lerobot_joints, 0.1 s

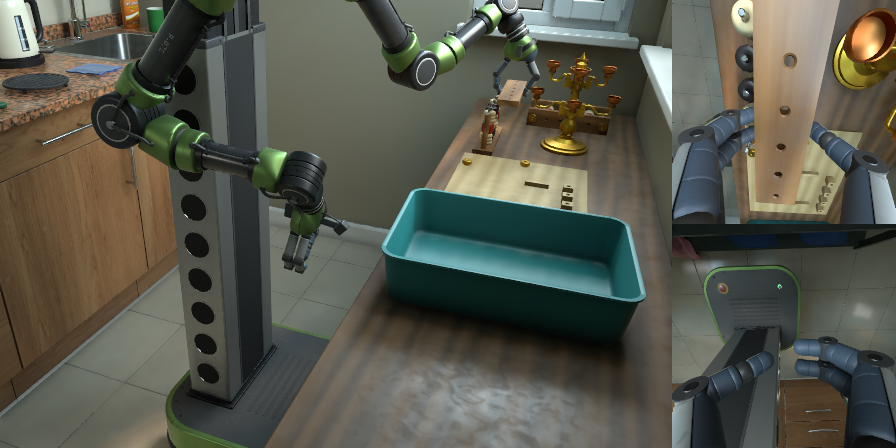R joints -4 -46 130 40 -91 91, 141 -145 743, -13 -1 -99, 6 -100 1, 19, tips 0 -19 130, 12 18 131, -12 17 130. L joints 58 33 86 34 -95 133, 449 687 940, 0 -2 -100, 100 0 0, 51, tips 0 33 144, 12 -35 147, -12 -35 146. Torso joints 583. Base. Camera 557 -1094 1376, -30 83 -46, 94 35 3
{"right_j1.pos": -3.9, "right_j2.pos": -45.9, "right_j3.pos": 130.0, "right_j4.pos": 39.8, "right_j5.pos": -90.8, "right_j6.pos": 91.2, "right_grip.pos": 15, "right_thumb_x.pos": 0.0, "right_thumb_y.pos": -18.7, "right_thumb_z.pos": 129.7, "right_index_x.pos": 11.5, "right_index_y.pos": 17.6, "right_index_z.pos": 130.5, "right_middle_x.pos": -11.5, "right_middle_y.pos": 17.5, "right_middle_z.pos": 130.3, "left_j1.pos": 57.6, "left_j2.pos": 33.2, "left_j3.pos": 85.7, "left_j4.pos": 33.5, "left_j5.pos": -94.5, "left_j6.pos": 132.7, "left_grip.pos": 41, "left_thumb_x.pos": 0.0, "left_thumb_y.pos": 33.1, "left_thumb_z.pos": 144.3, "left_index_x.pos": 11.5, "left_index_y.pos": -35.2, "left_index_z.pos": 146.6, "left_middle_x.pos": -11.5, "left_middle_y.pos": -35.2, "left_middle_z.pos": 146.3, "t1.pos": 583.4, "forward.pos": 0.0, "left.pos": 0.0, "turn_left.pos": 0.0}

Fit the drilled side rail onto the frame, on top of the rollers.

{"right_j1.pos": -3.7, "right_j2.pos": -45.9, "right_j3.pos": 130.0, "right_j4.pos": 39.8, "right_j5.pos": -90.9, "right_j6.pos": 91.0, "right_grip.pos": 15, "right_thumb_x.pos": 0.0, "right_thumb_y.pos": -18.7, "right_thumb_z.pos": 129.7, "right_index_x.pos": 11.5, "right_index_y.pos": 17.7, "right_index_z.pos": 130.0, "right_middle_x.pos": -11.5, "right_middle_y.pos": 17.6, "right_middle_z.pos": 130.2, "left_j1.pos": 58.6, "left_j2.pos": 38.5, "left_j3.pos": 75.7, "left_j4.pos": 33.6, "left_j5.pos": -90.6, "left_j6.pos": 129.1, "left_grip.pos": 29, "left_thumb_x.pos": 0.0, "left_thumb_y.pos": -1.2, "left_thumb_z.pos": 130.7, "left_index_x.pos": 11.5, "left_index_y.pos": -4.2, "left_index_z.pos": 137.6, "left_middle_x.pos": -11.5, "left_middle_y.pos": -4.2, "left_middle_z.pos": 137.3, "t1.pos": 583.4, "forward.pos": 0.0, "left.pos": 0.1, "turn_left.pos": 0.0}
